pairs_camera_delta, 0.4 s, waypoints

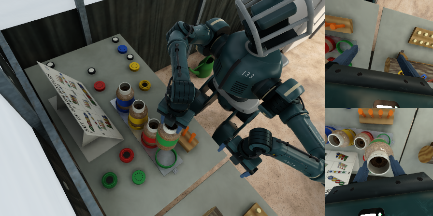R 31 62 762, -11 50 86, 83 52 -20, 54. L 263 203 802, -12 52 85, 59 72 -36, 110. Base. Camera 996, 12 -52 -85

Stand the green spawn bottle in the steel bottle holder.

R: position x=+6 y=+65 z=+56 rotation rx=+0.0 ry=-0.2 rz=-0.1 grip=-14 | L: position x=+0 y=-1 z=+0
